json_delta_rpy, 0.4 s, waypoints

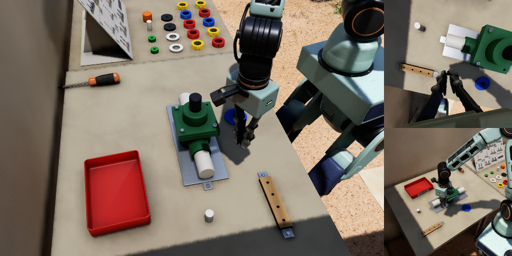R 403 96 115, 0 0 -100, 31 -95 -1, 9. Base. Camera 726 516 717, -27 -62 -74, -92 40 1

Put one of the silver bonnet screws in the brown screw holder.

{"arm": {"position": {"x": -15.6, "y": 146.7, "z": -40.7}, "rotation": {"roll": 0.3, "pitch": -0.1, "yaw": 0.0}, "grip": 0.00}}
